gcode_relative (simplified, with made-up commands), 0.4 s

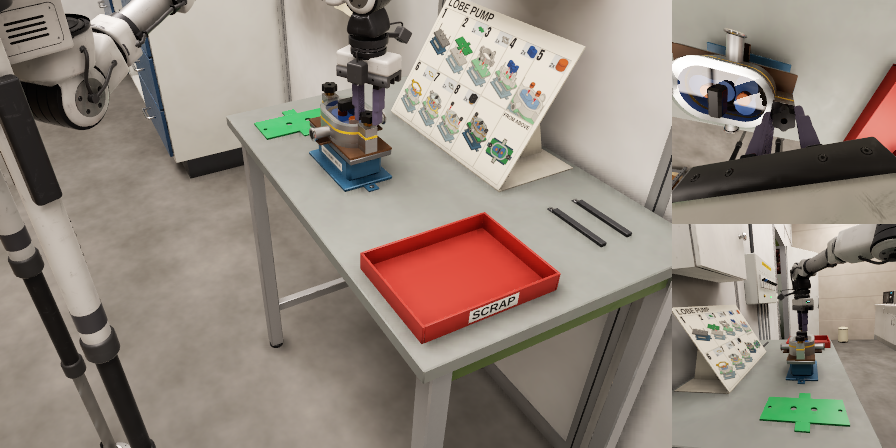R 676 -263 154, 0 0 -100, 13 -99 0, 30. Camera -76 -941 633, 56 58 -58, 70 -71 -3

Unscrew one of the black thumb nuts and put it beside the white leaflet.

G91 G1 X-0.1 Y-0.2 Z0.0 A0.2 B-0.3 C50.1 S0.0
